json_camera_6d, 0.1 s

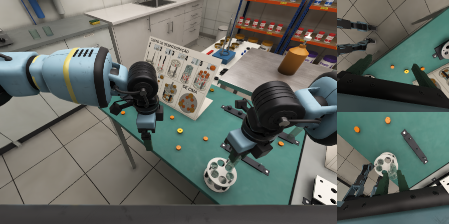R 203 130 428, 0 69 73, 94 -25 23, 23. L -59 68 497, 1 68 73, 1 -73 68, 110. Base. Head 0 47. Camera 560, 0 -68 -73
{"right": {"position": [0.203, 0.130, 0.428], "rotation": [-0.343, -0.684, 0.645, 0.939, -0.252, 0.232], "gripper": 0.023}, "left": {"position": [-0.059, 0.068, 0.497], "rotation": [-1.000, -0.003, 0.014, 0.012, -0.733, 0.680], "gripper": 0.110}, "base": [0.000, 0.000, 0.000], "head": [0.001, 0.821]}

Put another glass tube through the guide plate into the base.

{"right": {"position": [0.203, 0.135, 0.432], "rotation": [-0.343, -0.684, 0.644, 0.939, -0.252, 0.233], "gripper": 0.000}, "left": {"position": [-0.059, 0.068, 0.497], "rotation": [-1.000, -0.003, 0.014, 0.012, -0.733, 0.680], "gripper": 0.110}, "base": [0.000, 0.000, 0.000], "head": [0.001, 0.821]}
